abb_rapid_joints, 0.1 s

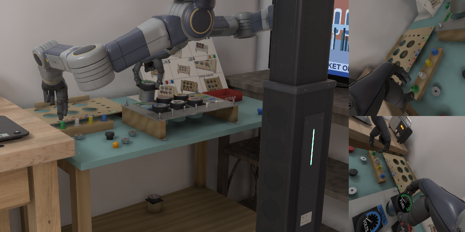R joints 9 77 -92 104 36 -73 62, 441 102 150, 17 0 -99, 80 59 13, 50, tips 16 15 124, 24 80 125, 6 79 125, -10 43 56, -22 41 51. L joints 84 71 -91 84 92 -55 -37, 483 405 78, 0 0 -100, -87 50 0, 27, tips 15 -26 124, 23 -67 125, 6 -68 125, -10 -40 66, -21 -39 59. Torso joints 574. Base. Camera -924 1022 500, 77 -58 -27, -60 -80 1
T_ROB_R: MoveAbsJ [9.1,77.5,-91.6,103.7,35.6,-73.4,62.3], vmax, fine, tool0;
T_ROB_R: g_MoveTo 49.8;
T_ROB_R: Set_thumb [15.8,14.7,124.4];
T_ROB_R: Set_index [23.9,79.6,125.2];
T_ROB_R: Set_middle [6.3,79.4,125.3];
T_ROB_R: Set_ring [-10.3,43.1,55.7];
T_ROB_R: Set_little [-21.9,41.5,50.7];
T_ROB_L: MoveAbsJ [83.9,70.8,-91.1,83.8,91.9,-55.4,-36.5], vmax, fine, tool0;
T_ROB_L: g_MoveTo 26.7;
T_ROB_L: Set_thumb [15.1,-25.8,124.3];
T_ROB_L: Set_index [23.3,-67.5,125.0];
T_ROB_L: Set_middle [5.9,-67.6,124.9];
T_ROB_L: Set_ring [-9.7,-39.9,65.9];
T_ROB_L: Set_little [-21.1,-38.9,59.3];
Set_torso [574.3];
Set_base [0.0,0.0,0.0];

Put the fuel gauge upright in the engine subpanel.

T_ROB_R: MoveAbsJ [9.5,76.0,-93.0,103.6,33.4,-72.1,62.6], vmax, fine, tool0;
T_ROB_R: g_MoveTo 34.9;
T_ROB_R: Set_thumb [15.9,29.9,122.3];
T_ROB_R: Set_index [23.4,71.3,124.4];
T_ROB_R: Set_middle [6.1,71.8,123.3];
T_ROB_R: Set_ring [-10.6,43.4,55.5];
T_ROB_R: Set_little [-21.5,41.4,50.7];
T_ROB_L: MoveAbsJ [84.0,70.8,-91.1,83.8,91.9,-55.4,-36.6], vmax, fine, tool0;
T_ROB_L: g_MoveTo 27.2;
T_ROB_L: Set_thumb [15.4,-25.7,124.3];
T_ROB_L: Set_index [23.3,-66.9,125.0];
T_ROB_L: Set_middle [5.9,-67.0,125.0];
T_ROB_L: Set_ring [-9.8,-39.8,65.9];
T_ROB_L: Set_little [-20.9,-39.0,59.3];
Set_base [-0.1,0.1,0.0];
